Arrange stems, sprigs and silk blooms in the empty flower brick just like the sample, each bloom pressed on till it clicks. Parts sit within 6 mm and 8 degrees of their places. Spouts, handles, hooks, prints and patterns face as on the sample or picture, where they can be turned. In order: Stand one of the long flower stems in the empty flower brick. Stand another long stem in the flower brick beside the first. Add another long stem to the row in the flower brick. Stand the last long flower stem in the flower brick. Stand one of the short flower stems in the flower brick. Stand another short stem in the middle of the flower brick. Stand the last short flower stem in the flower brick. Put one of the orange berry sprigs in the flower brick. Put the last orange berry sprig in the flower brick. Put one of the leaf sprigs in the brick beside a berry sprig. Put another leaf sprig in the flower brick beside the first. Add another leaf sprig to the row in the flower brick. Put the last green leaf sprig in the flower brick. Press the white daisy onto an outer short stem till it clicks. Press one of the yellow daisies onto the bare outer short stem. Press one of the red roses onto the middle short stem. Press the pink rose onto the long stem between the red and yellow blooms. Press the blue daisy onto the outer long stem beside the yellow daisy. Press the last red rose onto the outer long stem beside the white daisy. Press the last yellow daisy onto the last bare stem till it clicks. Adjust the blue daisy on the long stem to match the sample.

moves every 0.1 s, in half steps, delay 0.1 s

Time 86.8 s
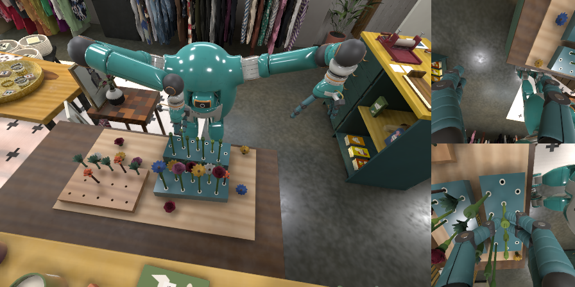C552 R470660390502600500515500599003t500489645i512510646m488510646e398587408 L595625384501600501400501493126t500575645i512426647m488426647e619601447

hold
R500500500
hold
R500502500
R500516500e501500499
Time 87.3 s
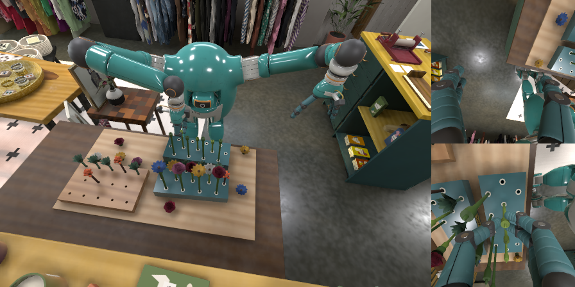C552 R470662390502600499515500599003t500489645i512510646m488510646e398587407 L595625384501600501400501493126t500575645i512426647m488426647e619600447

R500530500501500499500t500505498i500496499m500496498e503504494
R500532500t500502499i500499499m500499499
R501530501t500499500i500501500m500501500
R501520501t500498500i500502500m500502500
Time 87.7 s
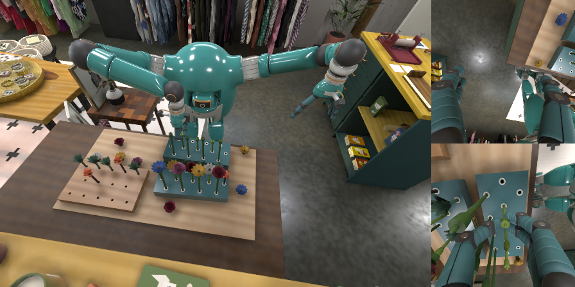C552 R470668390502600500515500599005t500489645i512511646m488510646e399588406 L595625384500600501400501493126t500575645i512426647m488426647e619600447

R501508501t500497500i500503500m500503500
R501504501t500496500i500504500m500505500
R500500503t500494500i500507500m500508500
R499482501i500505500m500506500
